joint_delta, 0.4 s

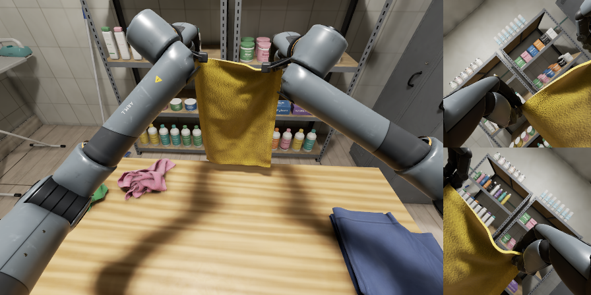R joints 57 52 -40 105 21 -64 54, 727 -151 1282, 57 -1 -82, 82 9 57, 0, tips 17 44 122, 24 57 125, 6 55 124, -13 50 121. L joints 57 27 -27 95 13 -69 35, 742 80 1299, 57 -5 -82, -80 18 -57, 0, tips 16 -45 121, 24 -56 124, 6 -55 123, -13 -51 121. Torso joints 746. Base. Head 0 42. Camera 134 0 1508, 74 0 -67, 0 -100 0

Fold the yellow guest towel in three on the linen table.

R494453467401448572500500t504523489i499482492m500492497r500500500 L503482475403481587502500t503480490i499516493m500505498r500499500 T499 B500500500
